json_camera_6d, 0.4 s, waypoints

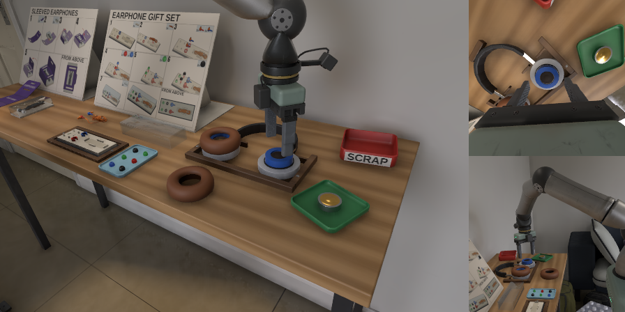R 87 -32 617, 5 85 52, 27 49 -83, 72. Camera 374, -6 -85 -53
{"arm": {"position": [0.087, -0.032, 0.617], "rotation": [0.961, -0.184, 0.205, 0.270, 0.491, -0.828], "gripper": 0.072}}

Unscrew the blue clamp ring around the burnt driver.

{"arm": {"position": [0.090, -0.006, 0.632], "rotation": [0.964, -0.183, 0.196, 0.262, 0.496, -0.828], "gripper": 0.072}}
